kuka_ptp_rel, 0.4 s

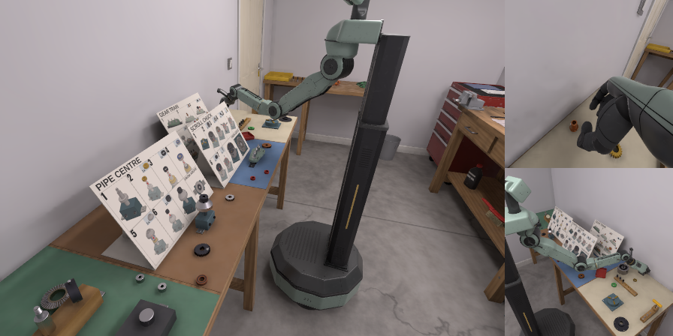R joints 24 43 61 -10 -58 53, 838 -326 65, 44 17 -88, 41 -91 3, 17, tips 22 31 128, 23 82 130, 8 52 90, -14 48 79. Torso joints 628. Base. Camera 23 1312 654, 28 -83 -49, -94 -33 3

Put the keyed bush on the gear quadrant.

PTP_REL {A1 0.00, A2 -0.41, A3 -1.43, A4 -0.20, A5 1.82, A6 0.38}
GRIP(17.7)
